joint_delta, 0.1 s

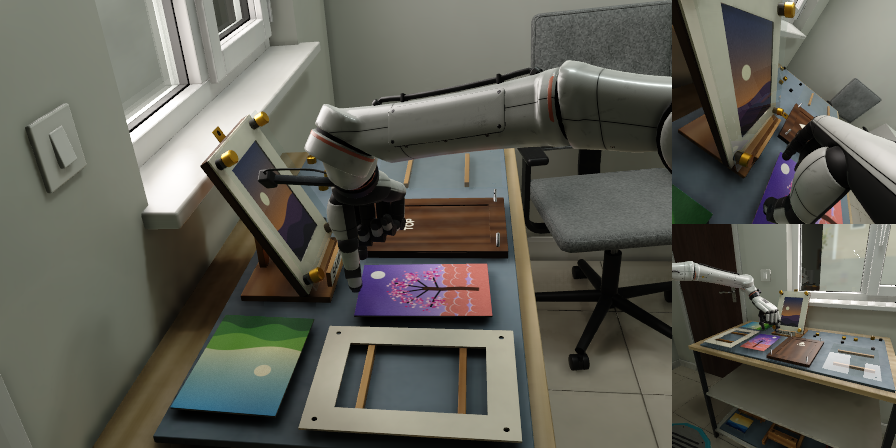R joints 27 36 68 -58 77 57, 650 -422 76, 0 2 -100, -6 -100 -2, 46, tips 21 20 177, 21 113 178, 9 62 105, -14 57 94, -30 56 85. Torso joints 327. Base. Camera 552 486 632, 12 -88 -47, -99 -8 -10

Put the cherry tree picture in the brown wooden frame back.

R496535474499492513500t500499500i500500500m500500499r500500499l500500500 B500500500
